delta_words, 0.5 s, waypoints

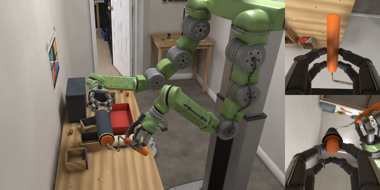R -161 587 970, 25 0 -97, 95 22 24, 23, tips 19 -19 146, 18 20 146, -18 5 141, -18 -6 142. L -34 699 884, -60 79 -15, 23 -1 -97, 21, tips 18 18 145, 18 -18 146, -18 -18 146, -18 19 146. Base. Camera 938, 1 48 88, 100 -1 0

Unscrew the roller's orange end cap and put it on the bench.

R left 7 down 1 near 1 tipaway 5 tipright 22 open 9t500495500i500505500m500507501r500493501 L up 1 tipaway 0 close 15t500478490i501534483m501537477r501464480 B500500500
